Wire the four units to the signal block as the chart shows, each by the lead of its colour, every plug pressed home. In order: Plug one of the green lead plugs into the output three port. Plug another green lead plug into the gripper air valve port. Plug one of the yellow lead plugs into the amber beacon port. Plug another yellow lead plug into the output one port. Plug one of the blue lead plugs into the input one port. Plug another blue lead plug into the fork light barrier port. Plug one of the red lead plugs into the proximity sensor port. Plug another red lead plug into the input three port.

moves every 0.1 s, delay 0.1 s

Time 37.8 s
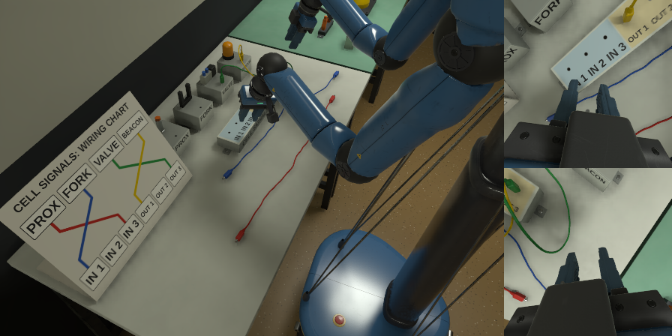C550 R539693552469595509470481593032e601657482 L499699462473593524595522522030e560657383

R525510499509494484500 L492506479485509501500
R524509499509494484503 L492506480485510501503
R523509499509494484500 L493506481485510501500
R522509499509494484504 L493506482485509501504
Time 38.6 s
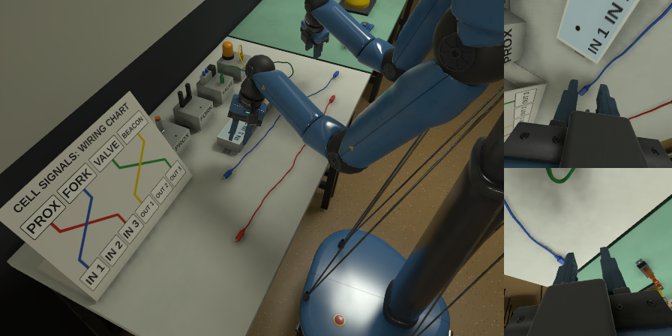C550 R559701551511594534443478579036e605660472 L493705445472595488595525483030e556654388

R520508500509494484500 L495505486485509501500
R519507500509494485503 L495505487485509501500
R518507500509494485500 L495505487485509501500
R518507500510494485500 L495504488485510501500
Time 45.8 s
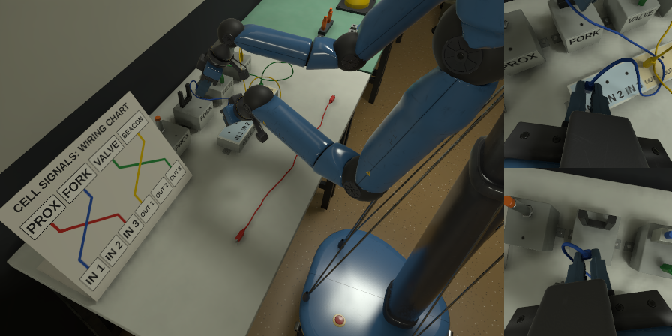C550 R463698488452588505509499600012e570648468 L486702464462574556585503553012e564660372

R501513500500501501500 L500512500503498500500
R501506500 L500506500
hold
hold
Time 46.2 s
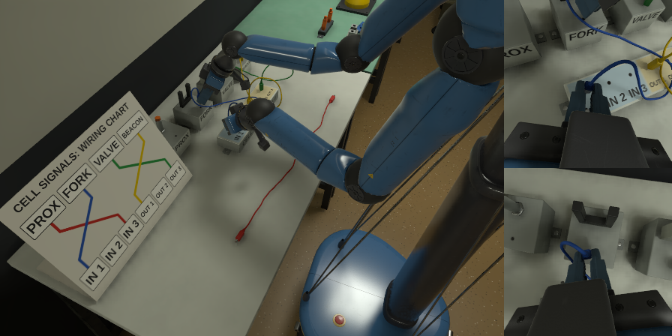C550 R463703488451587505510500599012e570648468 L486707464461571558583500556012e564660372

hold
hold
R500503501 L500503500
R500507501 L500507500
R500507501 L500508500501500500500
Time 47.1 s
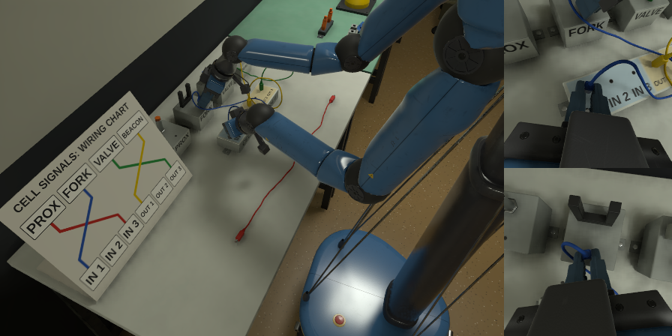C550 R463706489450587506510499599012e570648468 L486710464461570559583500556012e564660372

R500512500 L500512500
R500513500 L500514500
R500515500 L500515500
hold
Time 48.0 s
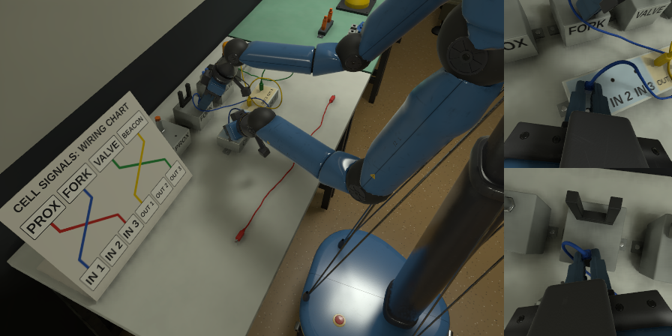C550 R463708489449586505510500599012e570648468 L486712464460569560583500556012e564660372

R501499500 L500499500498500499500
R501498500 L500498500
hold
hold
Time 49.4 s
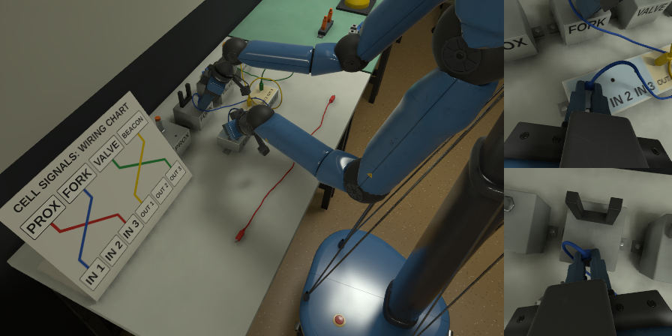C550 R463708489450587504510501599012e570648468 L486712464461571558583500556012e564660372

hold
L501499499
hold
hold
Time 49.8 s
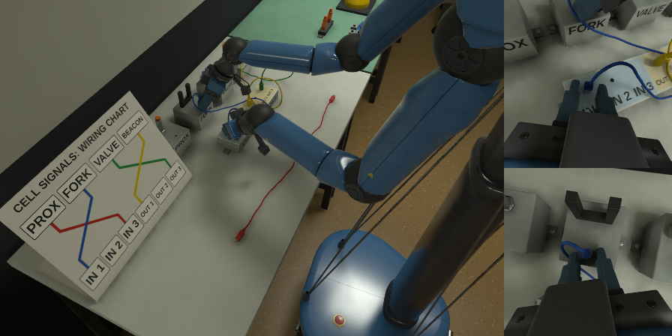C550 R464708489450587504510501599026e570648469 L486711464461571558583500556026e564660372

R500499499 L501499499
R504492499501500500500 L504494495
R509483499 L507488490
R513475499 L510481485
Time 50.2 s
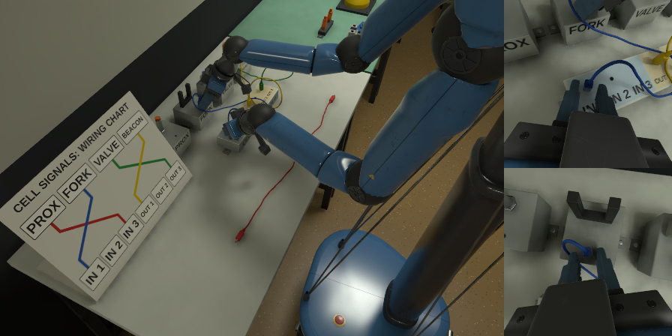C550 R465706489451587505510500599026e571648468 L487709462461571558583500556026e565660371

R516470499 L512474482
R517465499501500499500 L512468479498501500500
R520465500502498496500 L510468475495502500503
R525477503503495492500 L506483469490504500500
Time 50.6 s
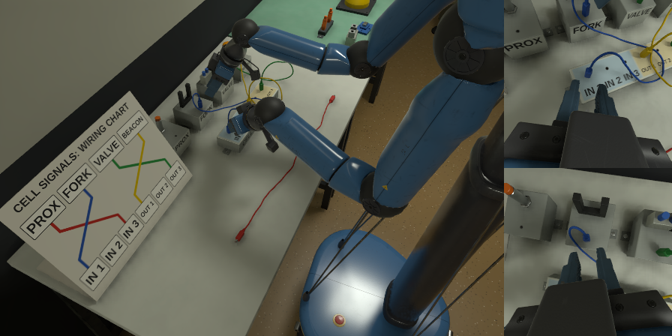C550 R472692488451587506510499600026e577652467 L492697454461572557584501555026e571661365

R530492507505493489503 L504501465485506499500
R532500508507492487500 L502510463483507499500
R532503508507492487500 L502512464483507499500
R532504508507492487500 L502512465483506499500
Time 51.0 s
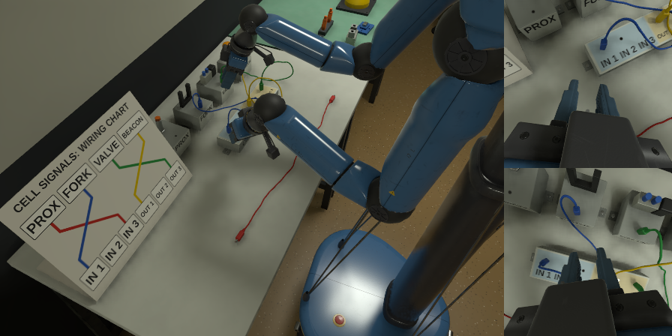C550 R485688491465593509498490599026e580653467 L494697439466583544588511546029e573662361

R531504508507492487504 L502511467482506500503
R531504508506492486500 L502510470482507500500
R532505508506492486500 L501509472483507499500
R531505509507492487500 L500508474483506499500
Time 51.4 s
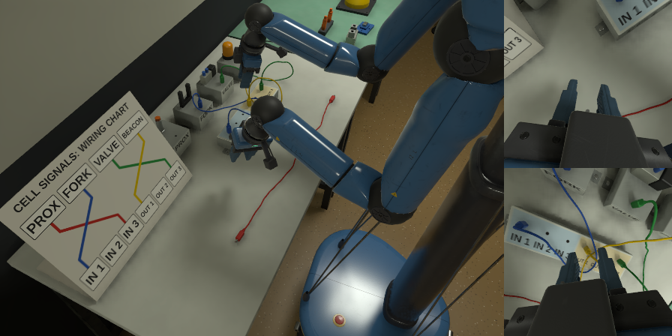C550 R499690494482597515483482597030e583655466 L495702425470592524592521532032e574662361

R531505508507493487500 L501507476483506499500
R531505508507493487500 L502507477483507499500
R531505508507492487503 L501506477483507499503
R532507508507492487500 L501505478483506500500
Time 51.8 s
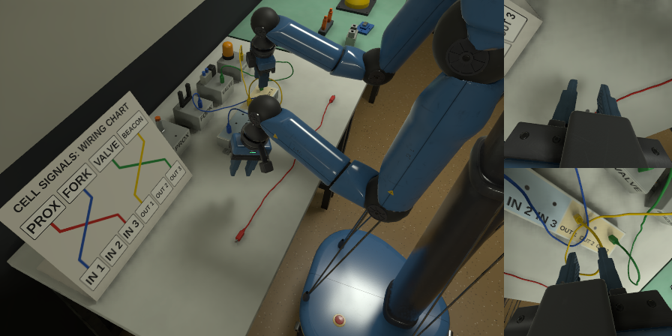C550 R512692498499597524468477592030e587656465 L495705414473596503595526517032e572662362

R531507509507492487500 L501505480483506500500
R531507509506492487500 L501504480484507499500
R531508508506492488500 L500504480484507499500
R531509508507493487500 L500504481483506500500
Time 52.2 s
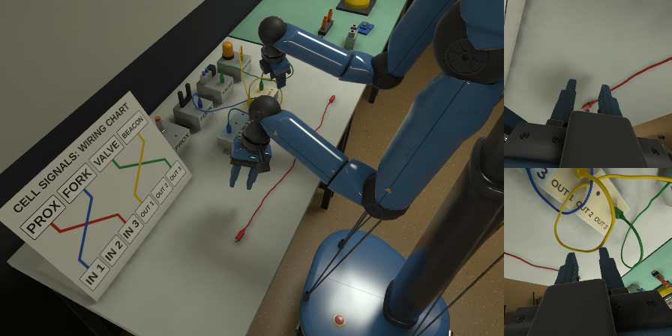C550 R526695502514593534453476585033e593658464 L496707405473595482596527500035e571662363

R530508508507493487500 L501503481483506500500
R530508508507492487500 L501503481483507499500
R531509509507492487503 L500503482483507499503
R530510509507492488500 L500503482484506499500
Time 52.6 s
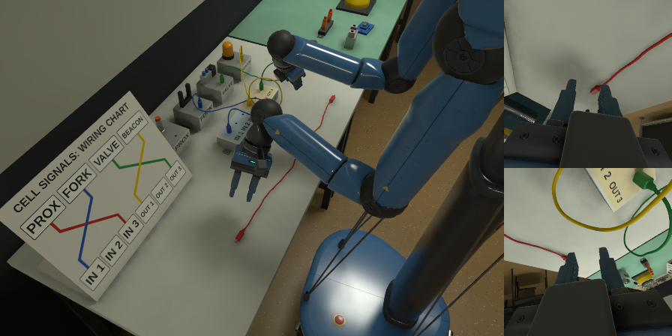C550 R540699505526585546438478576033e601660461 L496709396471587461596524483035e571661364

R529510508507492488504 L500502482484506500500
R530509508507492487500 L500502483483507500500
R530509509507493487500 L501502483483507499500
R530510509506493488500 L500502483484507499500
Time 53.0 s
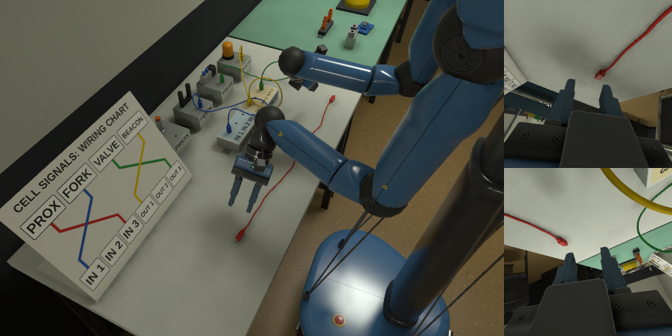C550 R553703509535574558426484565037e609662459 L496710389467576444593517469038e571661365

R529511508506492488500 L500502483484506500500
R529511508507492487500 L500501484484506500500
R528510508507492488503 L500501486485506499500
R524508507506493490500 L499501487488505499500
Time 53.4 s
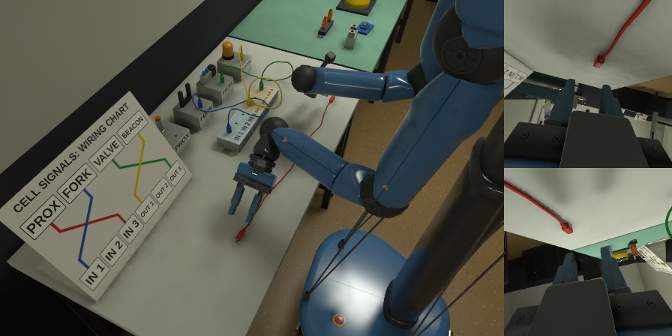C550 R566708513541560569417493555037e619662457 L496711382461560430590507457038e571661364

R519507505504495492500 L499501490490504500503
R514505503503497494500 L500501493493503500500
R510503502502498496500 L500500495495502500500
R504502501501498498500
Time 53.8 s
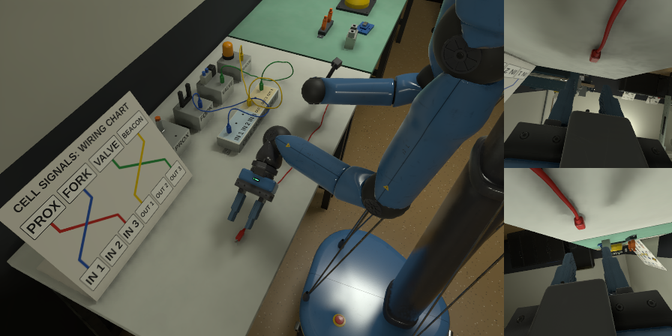C550 R574711515542551575413499549040e625662456 L495711378458551425587501451038e572662364

hold
hold
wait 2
R501505501500501500492 L500506500500500500491
R501511501500501500487 L500511500500500500486
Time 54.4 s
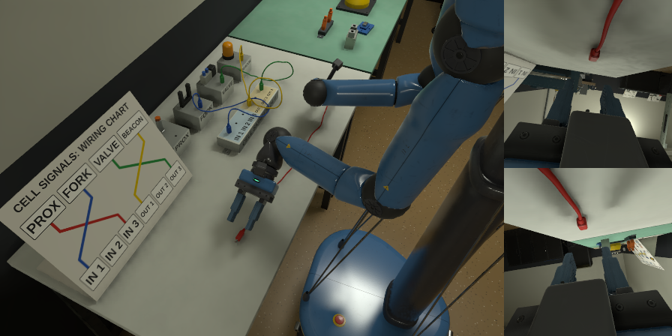C550 R574711515541550576412500548040e626662456 L495711377457550425587500451041e572662364

R500513500500501500500 L500513499
R500513500500501500486 L500513500500500500485
R500513501 L500513500
R500512501 L500512500
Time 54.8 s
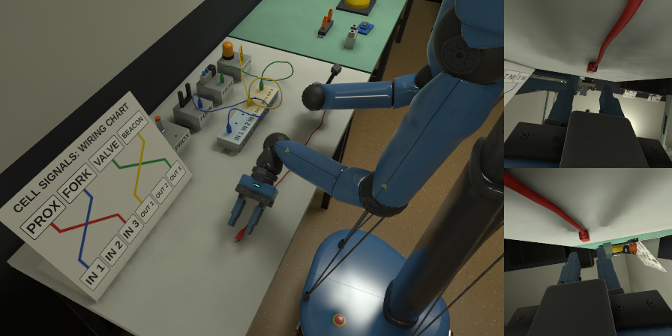C550 R574717516543550575413500549026e623662457 L495717377457550424587500451026e570661366

R500511500 L500511500
R501509499 L500509500
R500506499 L500507500
R500504500 L500504500
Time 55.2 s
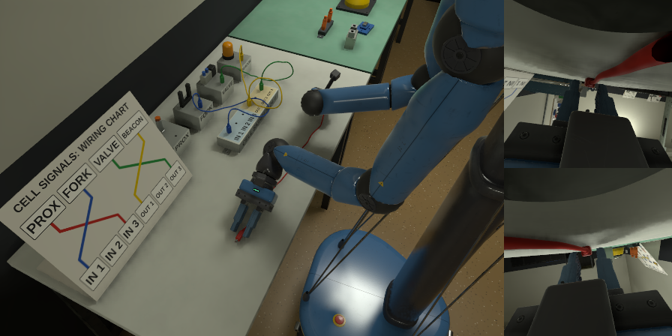C550 R575722516543550575413500549026e622662457 L495721377457550424587500451026e569661367

R500502500
L500501500
hold
R500501500500500500474 L500501500500500500474
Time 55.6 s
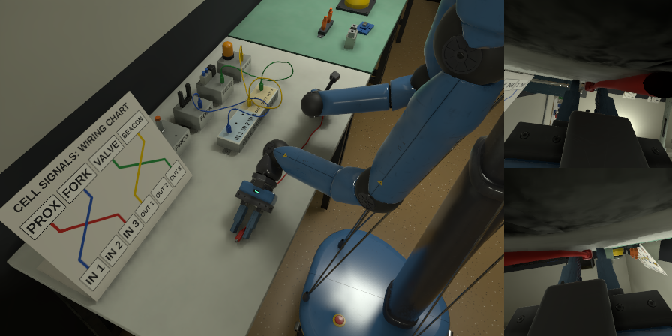C550 R574722516543550575413500549026e621662457 L495722377457550424587500451026e569661367

hold
hold
hold
hold
hold
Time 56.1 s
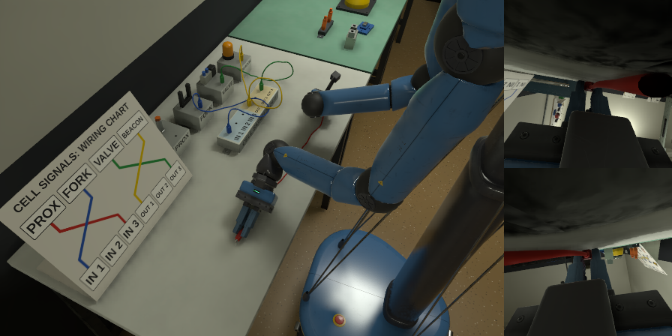C550 R575722515542550576413500549012e622662457 L495722377457549424587500451012e569661367

hold
hold
R499494498499502502500 L501493502503499500500
R497485495498503505500 L503485505505497501500
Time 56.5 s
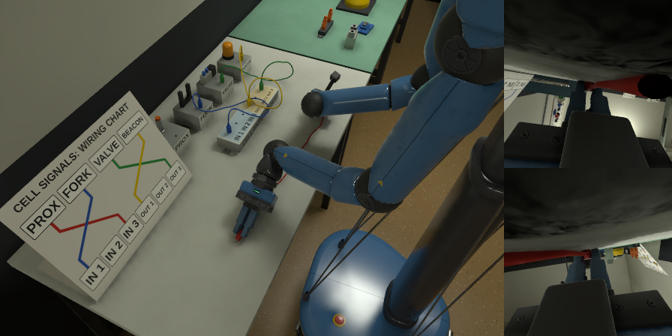C550 R574721515543551575413499550012e622662457 L495721377458551425587501451012e570661366

R495479493498505507500 L503479508507495502500
R492478491498507509500 L501478510509493503500
R486481490497509511500 L497481514511492503500
R480485490496510513500 L492486517513491503500
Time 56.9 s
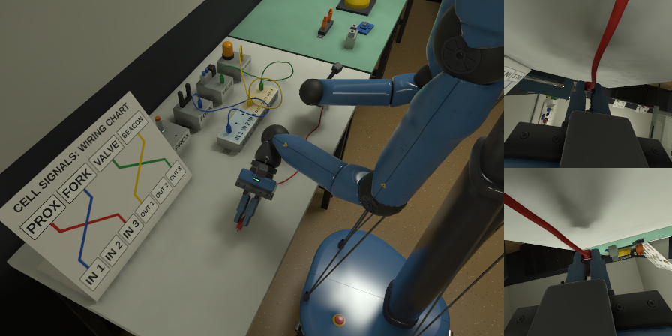C550 R570713511542560568420490558012e622662457 L496713382463559429591510461012e570661366

R476488490495510514500 L488490519514490503500
R474490491495510514500 L488493519514489503500
R475491491495510514500 L488493519515490503500
R475491490496510514500 L489492518515491503500
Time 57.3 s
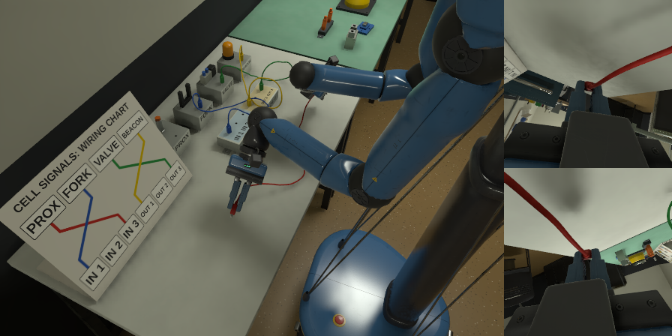C550 R561708508538571559431480570012e618662458 L491709389469571436595520477012e566660370

R475491489496510514500 L489492518515490503500
R475490490495510514500 L489492519515490503500
R475491491495511514500 L489493519515490503500
R474491490495511515500 L488493520515491503500
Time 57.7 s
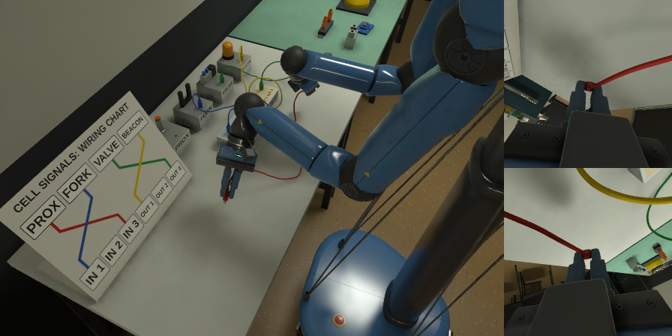C550 R550704503530582548448472581012e611662459 L486706398474583450596528496012e561659373

R473490490496510515500 L488492520514491503500
R474490490496510514500 L487491520514490503500
R474490490495510514500 L487491521515490503500
R474490490495510514500 L486490522515490504500
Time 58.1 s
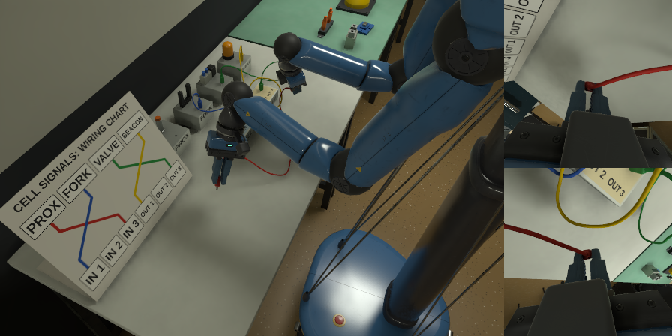C550 R538700499518590539469468589012e605661460 L481702407477591465594531517012e556658376

R473489490496510515500 L485489523515490504500
R473489490496510515500 L484488525515491503500
R473489491495510514500 L483488526515491503500
R474489491495510514500 L482487527515490503500
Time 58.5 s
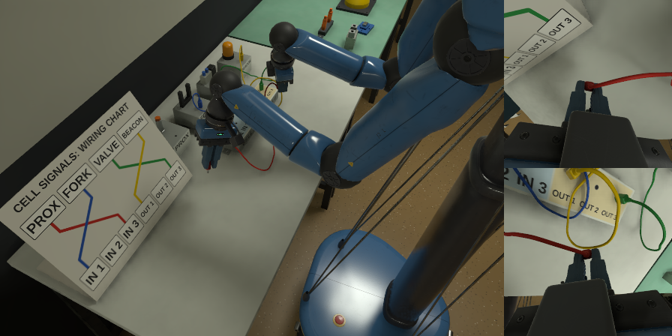C550 R525695494501595530493470595012e599660461 L473697419475596485587529540012e550655379

R474489491495510515500 L480485530515490503500
R474489491496510515500 L478483532515490503500
R473489491496510514500 L476481535515490503500
R473488491495510514500 L474480538514491504500
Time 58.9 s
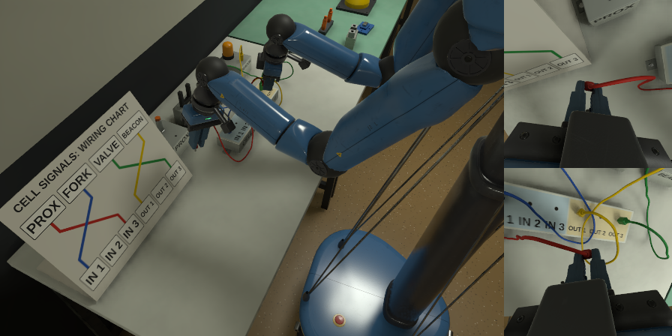C550 R514691490487596525511476596012e597659462 L465691431473596501579522557012e544652383

R473488492495510515500 L473480539514491504500
R474491492496510515500 L473481539514491503500
R477502492496510514500 L475492536515491503500
R480514493496509514500 L478506532515491504500
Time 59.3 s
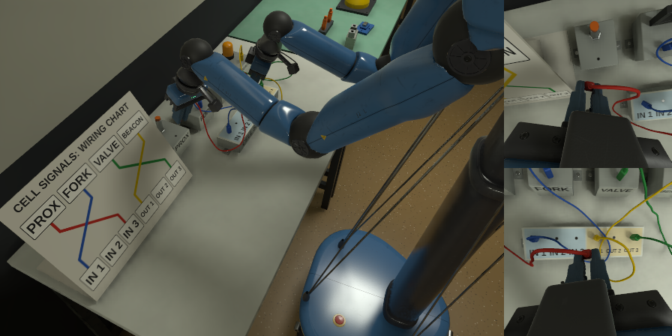C550 R502687487470593522531487594012e595659461 L452683448467593516569512571012e535645390

R487527496497507512500 L486523520512493503500
R495536498497506509500 L495534508508495502500
R499535499498504506500 L500535501506496502500
R500528500499502504500 L501529500505497502500
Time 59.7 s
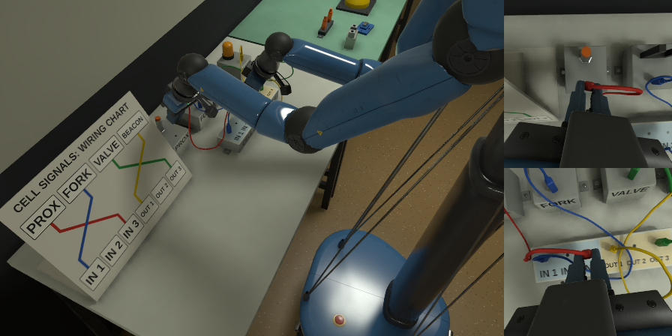C550 R497699485458588522542498591012e599660460 L447694455462588527561503579012e533643391

R501520500499502503500 L501521500
R501513500 L501514499501499500500
R501506500 L500506499
L500502499
